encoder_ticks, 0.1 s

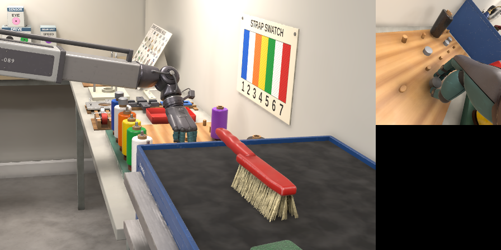R joints -6 80 207 -37 -76 88, 767 -32 29, 0 0 -100, 27 -96 0, 26, tips 14 25 122, 23 67 123, 6 67 123, -9 32 78, -18 32 70. Torso joints 607. Base. Camera 332 -1589 589, 26 92 -28, 96 -26 4
1981,2960,207,1623,1179,3050,26,14,25,122,23,67,123,6,67,123,-9,32,78,-18,32,70,607,0,0,2048

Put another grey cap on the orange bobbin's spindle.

1977,2976,195,1625,1163,3043,10,16,34,120,23,62,122,6,64,122,-9,31,76,-17,32,69,607,0,0,2048
